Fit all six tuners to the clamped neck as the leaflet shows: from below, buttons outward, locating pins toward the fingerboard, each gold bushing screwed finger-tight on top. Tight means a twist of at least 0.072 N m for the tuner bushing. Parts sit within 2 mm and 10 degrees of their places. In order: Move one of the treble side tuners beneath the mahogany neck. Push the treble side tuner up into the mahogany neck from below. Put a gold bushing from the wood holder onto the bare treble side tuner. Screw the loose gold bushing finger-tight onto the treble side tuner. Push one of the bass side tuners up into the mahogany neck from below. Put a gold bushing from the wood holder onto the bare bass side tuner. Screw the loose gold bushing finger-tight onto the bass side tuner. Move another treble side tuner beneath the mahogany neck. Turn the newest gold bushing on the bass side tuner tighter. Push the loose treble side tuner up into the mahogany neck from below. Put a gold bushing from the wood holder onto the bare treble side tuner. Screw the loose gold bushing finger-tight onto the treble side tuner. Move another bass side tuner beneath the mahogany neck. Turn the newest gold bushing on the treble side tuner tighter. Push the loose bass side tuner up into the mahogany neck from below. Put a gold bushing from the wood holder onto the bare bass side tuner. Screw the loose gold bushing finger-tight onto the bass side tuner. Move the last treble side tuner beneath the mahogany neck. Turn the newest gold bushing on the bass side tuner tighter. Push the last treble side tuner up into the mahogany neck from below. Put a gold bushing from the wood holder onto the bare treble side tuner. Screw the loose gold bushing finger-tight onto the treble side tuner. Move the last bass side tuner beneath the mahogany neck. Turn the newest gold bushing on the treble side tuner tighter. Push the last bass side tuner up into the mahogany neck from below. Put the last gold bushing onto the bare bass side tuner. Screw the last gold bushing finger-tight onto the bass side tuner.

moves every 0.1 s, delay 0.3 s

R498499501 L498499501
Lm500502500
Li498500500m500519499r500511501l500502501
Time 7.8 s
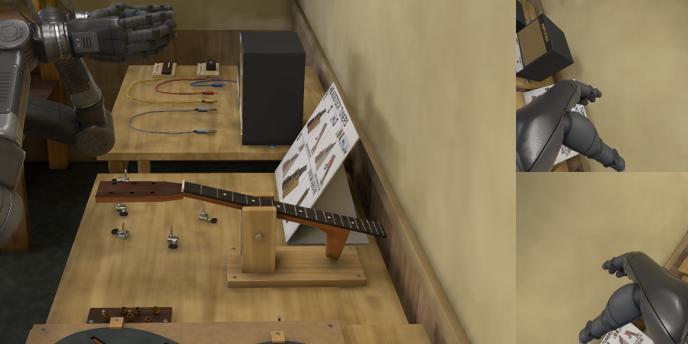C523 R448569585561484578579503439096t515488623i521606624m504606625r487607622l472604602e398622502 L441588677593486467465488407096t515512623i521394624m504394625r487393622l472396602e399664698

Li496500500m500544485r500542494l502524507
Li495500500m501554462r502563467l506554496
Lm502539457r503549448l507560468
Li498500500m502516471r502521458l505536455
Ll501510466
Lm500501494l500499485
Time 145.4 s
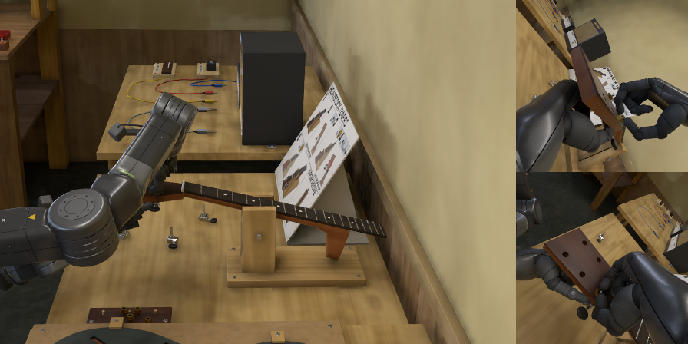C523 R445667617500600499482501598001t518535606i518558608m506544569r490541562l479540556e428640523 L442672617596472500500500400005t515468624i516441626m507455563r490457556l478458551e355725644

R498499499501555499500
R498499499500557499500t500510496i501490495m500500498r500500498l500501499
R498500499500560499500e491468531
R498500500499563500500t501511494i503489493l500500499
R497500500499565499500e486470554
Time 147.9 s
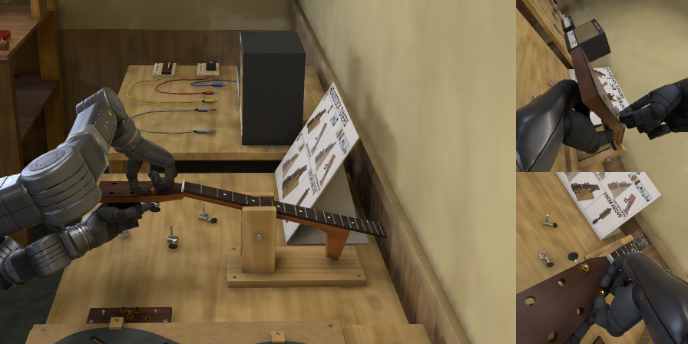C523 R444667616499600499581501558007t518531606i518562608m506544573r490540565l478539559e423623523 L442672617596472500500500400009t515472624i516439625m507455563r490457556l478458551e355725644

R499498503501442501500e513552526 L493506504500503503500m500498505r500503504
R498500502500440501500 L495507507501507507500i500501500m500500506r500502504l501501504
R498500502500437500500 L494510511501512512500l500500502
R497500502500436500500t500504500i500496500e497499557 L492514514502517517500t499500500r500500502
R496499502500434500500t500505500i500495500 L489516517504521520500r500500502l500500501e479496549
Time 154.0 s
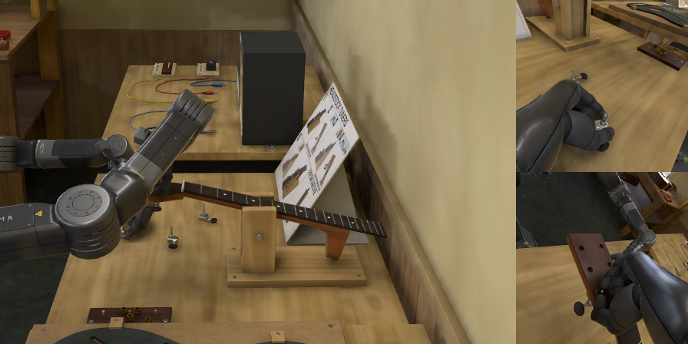C523 R445667617500600500417500555002t518535607i518559608m506543574r490540566l479539560e426643549 L421712659471572437409500542007t516469625i516439626m507456574r490460566l479461560e336685708

R500500498499512499500t501504498i500497499r500501498l500500498e502498484 L500497498t500487496i502512496m500500497r500500497l501500497
R501500498499536499500m500500498r500501498l501501498 L500495498500501500500t500489497i502510497m500500497r500500497l500500498
R501499497500556499500t501505499i501496499m500500498r500501498 L499490492500504500500t499491498i501508498m500500497r500500497l500500498
R501499496501564500500t501506498i501495498m500500498r500500498 L499484484500508500500t500492498m500500497r500499497l500500498
R500499497501564500500i501494498m500500498l500500499 L499481473500514499500m500500497l500499498
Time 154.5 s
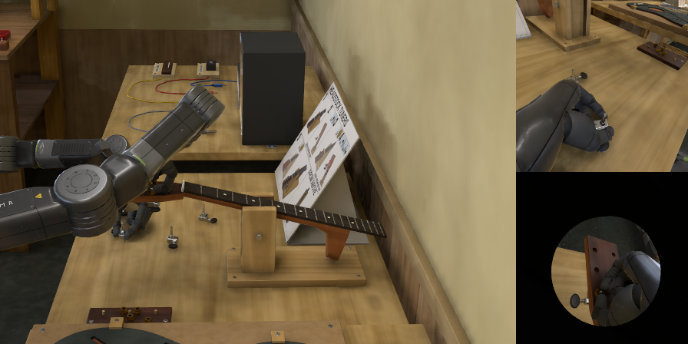C523 R444667617500600500411500545001t518534605i519558607m507544572r490540564l478539558e425641550 L420712659471572437409500542005t516468624i516441625m507456570r490460562l479460556e336684708

R500500498501561500500t501507497i501493497r500500498l500500499 L499482464500519499500m500500497r500499498l500499498
R500500498501558500500i501492497m500500499l500500499e493480465 L499486457500523500500
R499500497501557500500t501508496i502492496m500500499l500500499 L499492452500526500500m500499498r499499499l500499499
R499500497501555499500 L498499450501527500500
R499500498500556499500t501510495i502491495m500500499r500501499l500500499 L498505451500526500500
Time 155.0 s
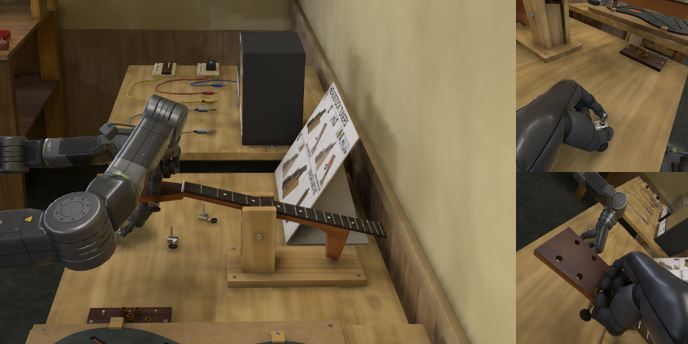C523 R445667616500600499488501599001t518535606i519558608m507544569r490541561l479540556e428641523 L420706650461572442417500556005t515468624i515440626m507456565r490459558l479460552e344684706

R498500498500557499500 L498509456500524500500t501492497r500498499e538501467
R498500499500559500500t501511494i501489494m500501499r500501499 L498510465500519500500
R498500499500563499500e491470542 L498509473500514500500t502491498
R497500499499564499500t501512494i501488493m500500498r500500499l501501499e488471551 L499506484500508500500t502489497i502511496
R498500500499565499500e485475559 Lt501492498i501508497
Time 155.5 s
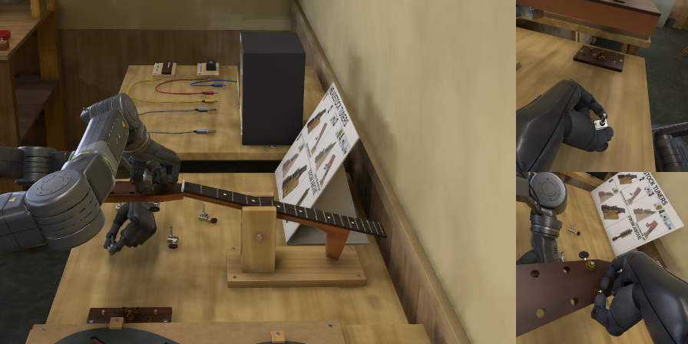C523 R445667615499600500572501569001t518535606i520558608m507544567r490542560l478540554e424628520 L419706629440572464448500585006t515468624i515440626m507455563r490458557l478459551e364686692

R498500500499553499500t501514493i500487493r500500498l500501499
R499500500499531499500
Rt501507496i499493496r500500499
Rt501500500i502499499r500500501
Rt502499500i503501500 L499498498
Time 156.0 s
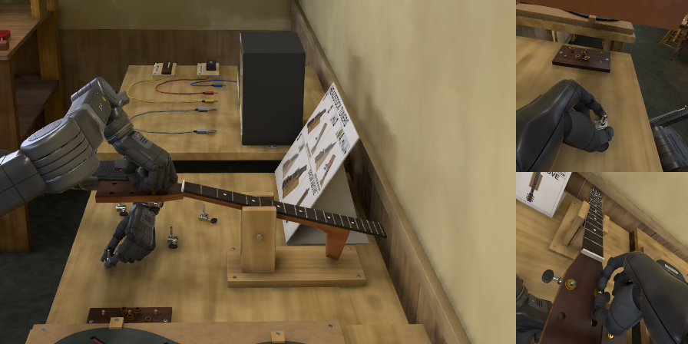C523 R444667615500600500596500470000t518535606i520557608m507544565r490542558l478541553e418615543 L418709622436572472461500592006t516468624i516440625m507455563r490457556l478459551e371686685

Rt501498500i502502500
Rt500497501i501503500
Rt500496502i500504500m500500501r500500501l501499501
Rt500498500m500500502
Rt500500499i499502500m500500504r500500502l500500502 L499499499
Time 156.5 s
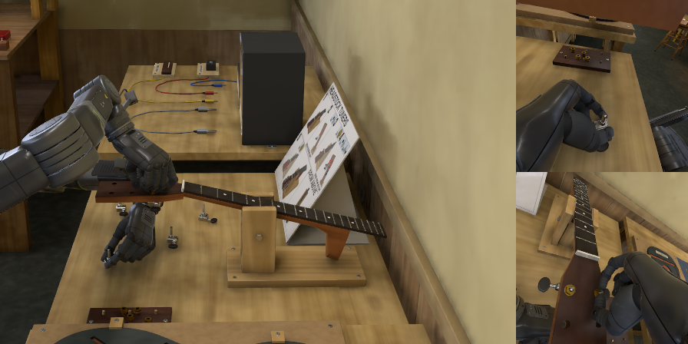C523 R444667615500600500594500467003t518533606i522558608m507544565r490542559l478541553e418616544 L418709622436572472460500592006t516468624i516440625m507455563r490457556l478459551e371686685

Ri498501500m500500505r500500503l500500502
R499499500t499501500i497501500m500500505r500500503
R498499500m500500504l500500502
Ri498500500r500500502l500500502
Rm500500502
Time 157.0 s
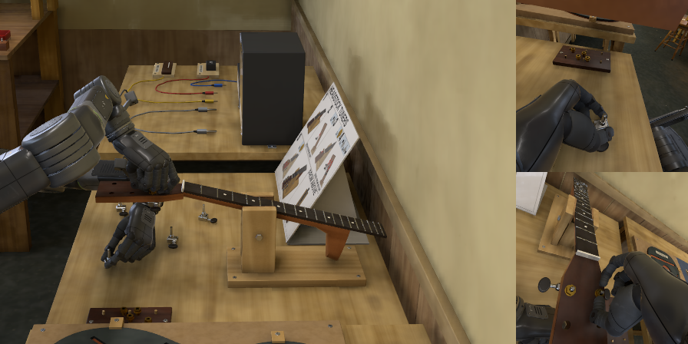C523 R444667615500600500594500467007t518531606i521562608m507544569r490542561l478541555e418616544 L418709622436572472460500592006t516468624i516440625m507455563r490457556l478459551e370686685

Ri499500500r500500502l500500501
Rr500499501l500500501
R500499499500496500500r500499501
R500499499500478500500r500499501 L499500499501500499500
R501499499500457500500l501499501e508506461 L499502499
R501499499501444500500 L499504498501499499500
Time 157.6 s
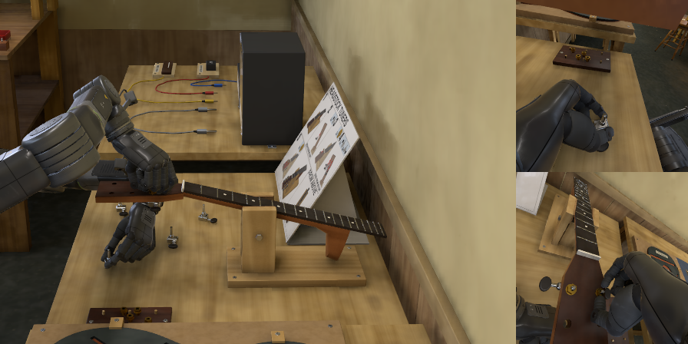C523 R444667615500600500594500467006t517532607i518562608m507544574r490541565l478540558e418616544 L418709622436572472460500592006t516468624i516440625m507455563r490457556l478459551e370686685

R501498499501440500500 L499505498501499499500
R500499500501440500500e510526456 L498505499501499499500
R500499501501440500500 L498504499
R499499501501442500500
R500499501501444500500 Lt501493498i501507498
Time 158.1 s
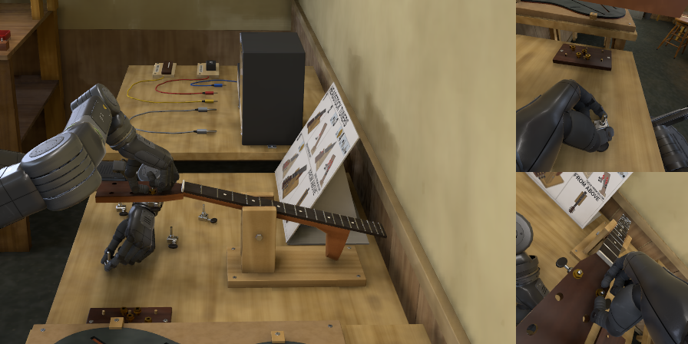C523 R445667616500600500595500532006t517532607i518562608m507544574r490540566l479540559e422620528 L418711621437573473460499591006t516468624i516440625m507455563r490457556l478459551e370687686

R500499501501445500500 L500499500500500499500t500497499i500503499
R500499502501445500500e511537516 Lt500501500i500499500
R498499502500444500500
R498500501500442500500 Lt500501500i500498500
R498499501500440500500 Lt500502500i500497500
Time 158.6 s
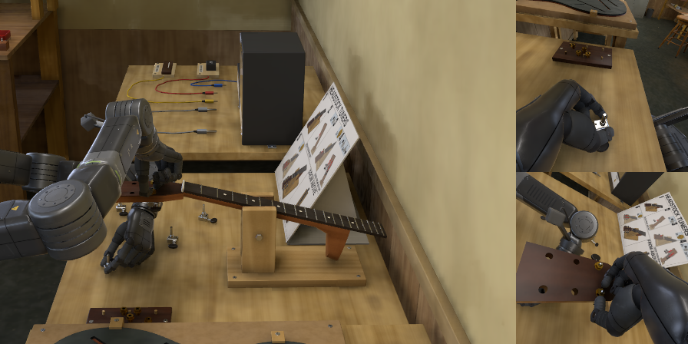C523 R445667616500600500520500598006t517532607i518562608m507544574r490540566l479539559e427638519 L418712621438573473459499591007t516469624i516440625m507455563r490457556l478459551e369687686

R497499501500440500500e497498557 Lt500505500i500494500m500500501
R497499501500440500500t500505500i500495500 Lt499505500i499493500m500499503r500500503l500501504
R497498500500440499500 Lm500501506r500501504l500501503
R496500500500454500500i501495500e483486559 L499498500i499498500m499500506r500502507l501503504
R497499499499475499500t500498499i500499499 L501495500l501502503
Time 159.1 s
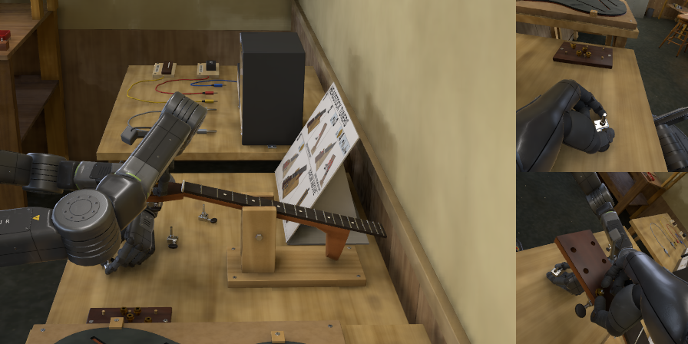C523 R445667617500600500437500578006t517532607i518562608m507544574r490540566l479539559e428644536 L418712621438574473459499591011t516472624i516436625m507455563r490457556l478459551e369687686

Rt500502498i500497498m500500499r500500499 L503490501m500500502r500500503l501501503
R499499498m500500498r500500498l500500499 L506485501t499500500i500501500m500500502r500500502
Rm500500497l500500498 L507481503500499501500t500499500m500500502l500500501
Rt501503498i501496498r500500498 L508479504500497501500t500499500m500501504r500501502l500499502
R500499499500509500500t501504498i501495498m500500498l500500498 L507480506499493503500t500498500i500502500m500501503
